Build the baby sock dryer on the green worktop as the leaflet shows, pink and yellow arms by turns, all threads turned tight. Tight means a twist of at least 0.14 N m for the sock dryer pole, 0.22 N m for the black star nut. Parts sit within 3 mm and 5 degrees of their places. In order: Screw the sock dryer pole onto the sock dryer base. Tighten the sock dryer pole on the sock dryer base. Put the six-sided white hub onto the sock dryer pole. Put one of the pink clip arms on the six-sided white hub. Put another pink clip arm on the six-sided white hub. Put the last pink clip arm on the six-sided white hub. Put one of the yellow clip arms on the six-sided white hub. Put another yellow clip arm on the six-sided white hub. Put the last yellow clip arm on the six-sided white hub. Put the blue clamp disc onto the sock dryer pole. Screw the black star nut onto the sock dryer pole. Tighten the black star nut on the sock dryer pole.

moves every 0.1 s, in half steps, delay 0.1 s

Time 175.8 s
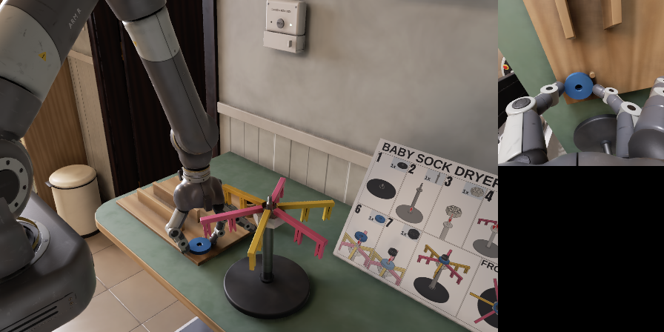C528 R471654449501600500589499546051t500458676i530625657m500532679r470625657e441495421

Rt500508498i500492507r500491508
Ri500492507m500489497r500491507
Rt500507499i500492506r500492506
Ri500492506r500492505
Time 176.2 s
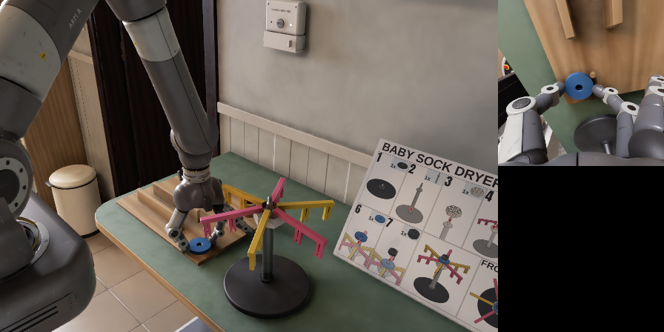C528 R470654449500600500589500546049t500460676i530617664m500531678r470614666e441495421

R499500498i500493505r500497502
R499496498i500493504
R500488500i500497502r500503498
R503472503i500497502m500490498r500503498
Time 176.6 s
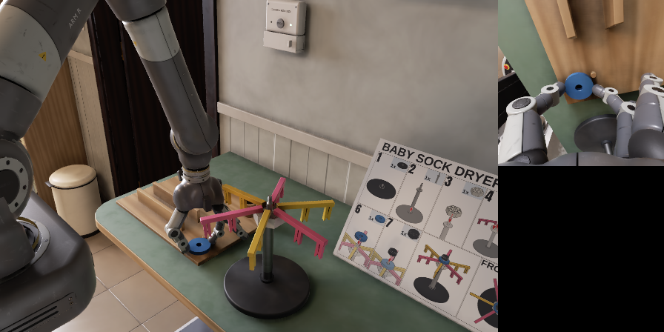C528 R470654449500600500589500546048t500460676i530608670m500531678r470605672e441495421

R508454506500498500500i500497502m500493499r500504497
R516420512500496500500t500505499i500499501m500495499r500505497
R523392516500494500500t500505499m500495499r500504497
R522404512t500503501i500520485m500499502r500520485
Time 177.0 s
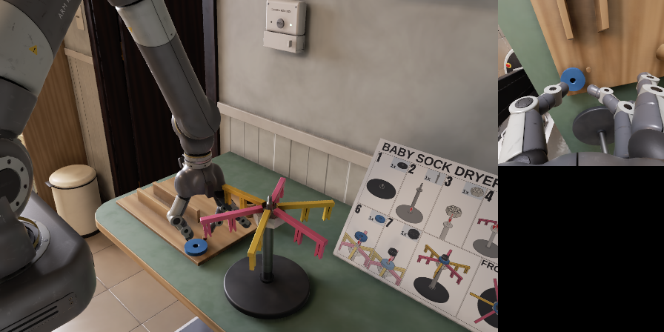C528 R472643450500600500588500548032t500466675i530605672m500521676r470605672e437488415

R512452505498498501500t500502501
Rt500502501m500500502
Rt500503501m500497501
R500498500500500500500t500504500m500496500
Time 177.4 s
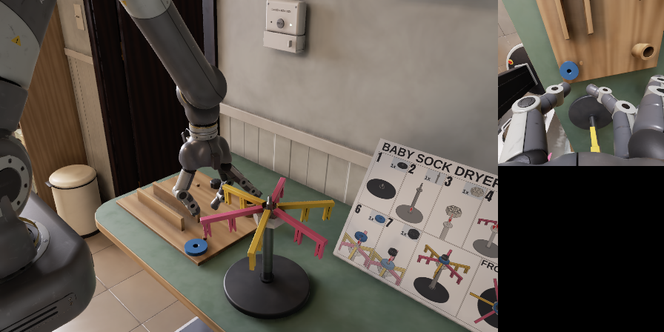C528 R475630452500600500587500550027t500469675i530621660m500520678r470621661e434482409

Rt500504500m500495500
Rt500505500m500495500
R500502500m500495500
Rt500504500m500495500
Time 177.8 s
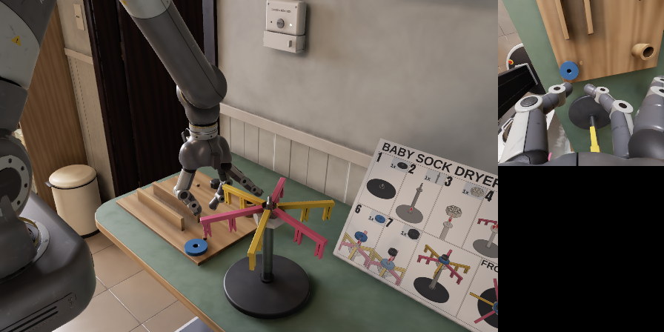C528 R475630452500600500587500550018t500473676i530623659m500515678r470623659e434482409

Rt500504500m500495500
Rt500504500m500495500
Rt500504500m500496500
Rt500504500
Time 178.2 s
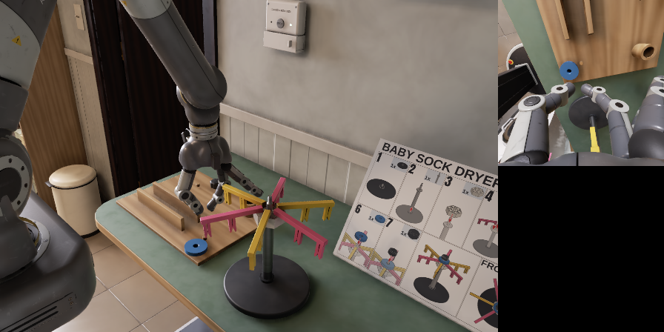C528 R475630452500600500587500550008t500478676i530623659m500509678r470623659e434482409

Rt500504500
Rt500501500m500509500r500503497
Rt500492500m500518500
Rt500483500m500525500
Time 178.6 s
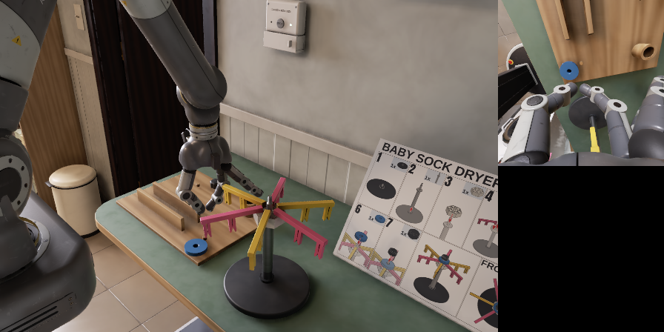C528 R475630452500600500587500550006t500482676i530623659m500510678r470623659e434482409

Rt500476500m500528500
Rt500479500m500522500
hold
hold
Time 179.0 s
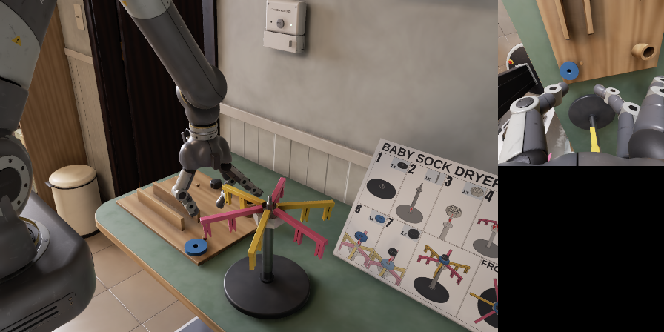C528 R475630452500600500587500550052t500462676i530623659m500537678r470623659e434482409

Rm500502500
R499502498
R490518493501498498500
R478538488505494495500
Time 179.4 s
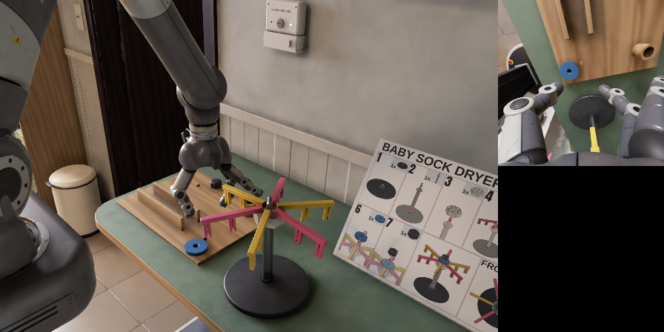C528 R475630452500600500587500550065t500455676i530623659m500543678r470623659e434482409

R470554481504492493500
R467564480506492492500
R475570484504494493500
R487566489
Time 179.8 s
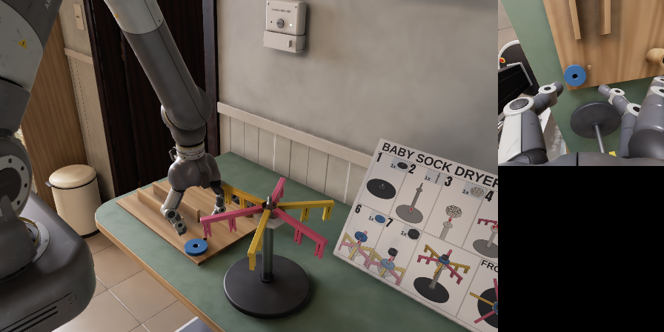C528 R469642448505600503584494554065t500455676i530623659m500543678r470623659e434485413

R493552496502500499500
R498532499
R499520498
R500516500
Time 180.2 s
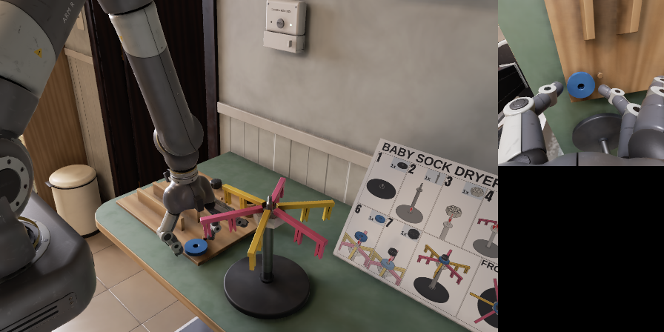C528 R467654447507600504583492555065t500455676i530623659m500543678r470623659e439492419

hold
hold
hold
Rt500505500m500495500r500502498
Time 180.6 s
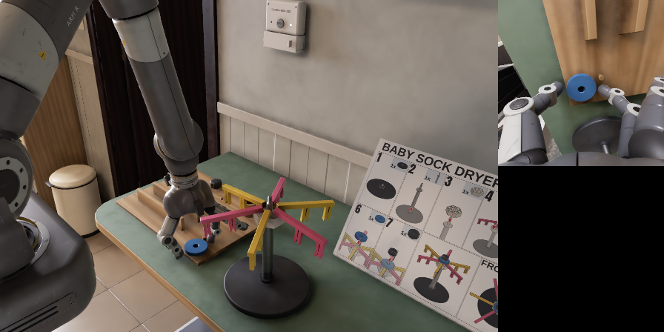C528 R467655447507600505583492555065t500455676i530623659m500543678r470623659e440493420

R500502500501500498500
Rt500505500
Rt500505500m500495500
Rt500505500m500495500
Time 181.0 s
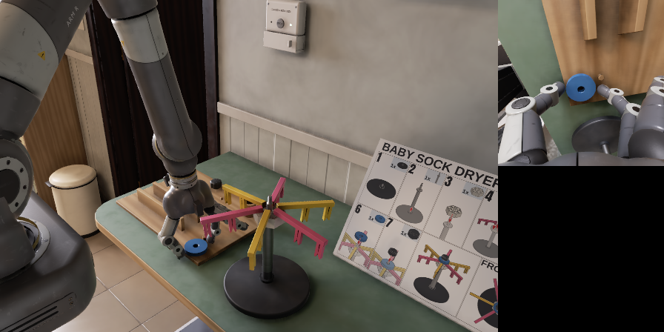C528 R467655447508600506583490555058t500459676i530623659m500541678r470622660e440493420

Rt500505500m500495500
Rt500499500
Rt500499500m500495500
Rm500495500
Rm500495500
Rm500494500
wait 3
R499502498m500494499
hold
Rm500494499
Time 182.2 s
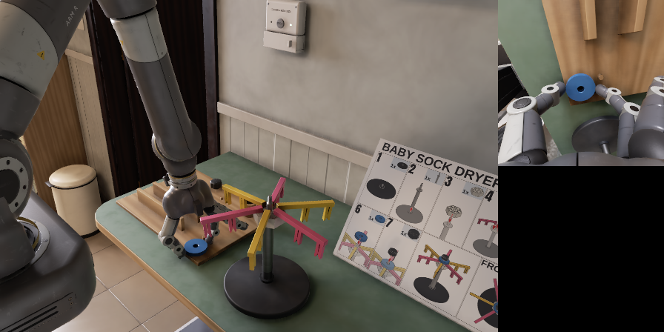C528 R467655447508599506583490555053t500460676i530623659m500536679r470622660e439493420

Rt500503499i500501499m500496499
Rt500506499i500498501m500491498r500499500
Rt500508498i500493505m500489497r500495504
R500500500t500507499i500491507m500489498r500492506
Ri500493505m500489498r500493505
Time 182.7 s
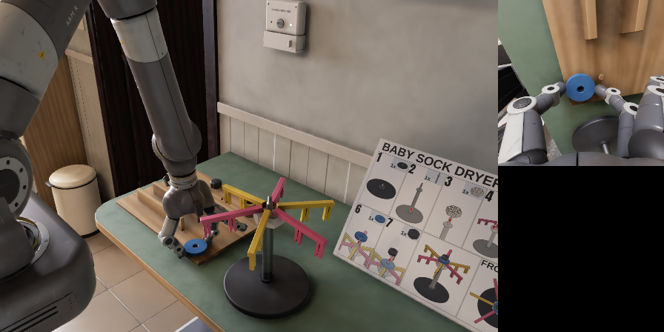C528 R467655447508600506583490555051t500461676i530618663m500535678r470617663e440493420

Ri500497502r500496503
Ri500499501r500499501
hold
hold
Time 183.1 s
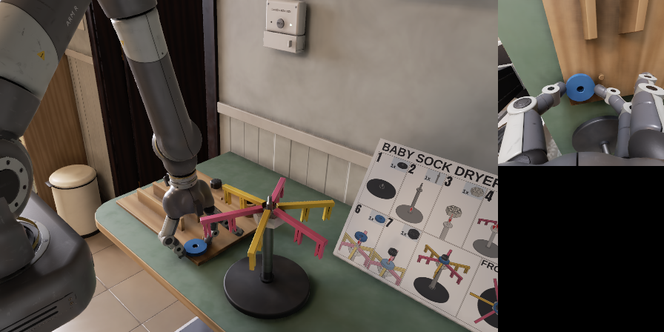C528 R467655447508600505583491555050t500461676i530606671m500535678r470608670e440493420

R500496500
R500490500
R500484500
R499482498
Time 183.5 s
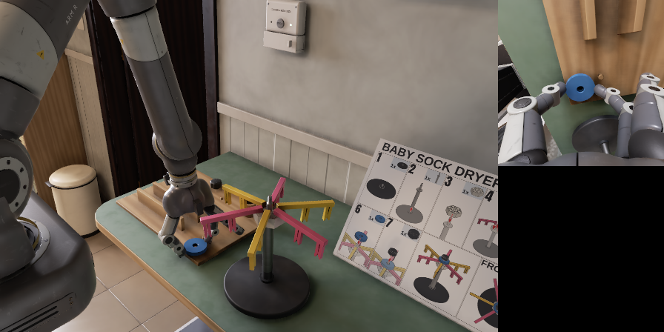C528 R467654447508600505583490555050t500461676i530608670m500535678r470609670e439492419

R500488500
hold
hold
hold
